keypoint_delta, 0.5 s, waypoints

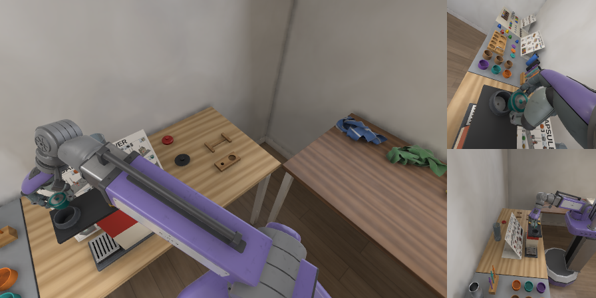R -452 531 282, 0 100 2, -96 1 -27, 38, tips 16 18 122, 24 73 123, 6 70 123, -8 29 64, -17 31 57. Base. Camera 894, 0 75 66, 100 0 0

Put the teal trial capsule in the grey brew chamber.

R495516483486500495516500499t499505499i500497500m501495499r500500499l501500502 B500500500
